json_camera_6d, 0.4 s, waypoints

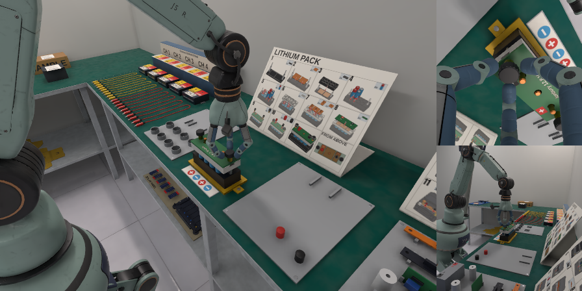R 29 14 642, 5 82 56, -83 -28 48, 29, tips 0 -22 146, 20 12 147, -19 11 146. Base. Camera 490, -5 -82 -57
{"arm": {"position": [0.029, 0.014, 0.642], "rotation": [-0.552, 0.495, -0.671, -0.832, -0.275, 0.481], "gripper": 0.029, "thumb": [0.000, -0.022, 0.146], "index": [0.020, 0.012, 0.147], "middle": [-0.019, 0.011, 0.146]}, "base": [0.000, 0.000, 0.000]}

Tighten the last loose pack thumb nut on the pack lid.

{"arm": {"position": [0.029, 0.014, 0.643], "rotation": [0.219, 0.543, -0.811, -0.974, 0.169, -0.150], "gripper": 0.023, "thumb": [0.000, -0.018, 0.146], "index": [0.016, 0.009, 0.147], "middle": [-0.015, 0.009, 0.146]}, "base": [0.000, 0.000, 0.000]}
